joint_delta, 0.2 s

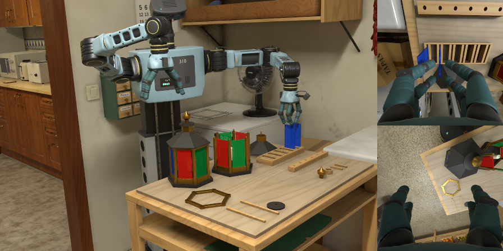R joints 116 39 -97 78 -72 104 130, 524 -218 374, 0 0 -100, 0 100 0, 112, tips 19 -66 131, 19 66 131, -19 66 131, -19 -66 131. L joints 92 88 -98 112 -91 83 -47, 401 407 160, 1 -3 -100, 34 -94 3, 17, tips 19 17 131, 19 -16 131, -19 -16 131, -19 16 131. Torso joints 756. Base. Camera 1912 -742 616, -89 39 -24, 42 91 -6

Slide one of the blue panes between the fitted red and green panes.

L478493486496482469505492t500497500i500505500m500505500r500496500 B500500500
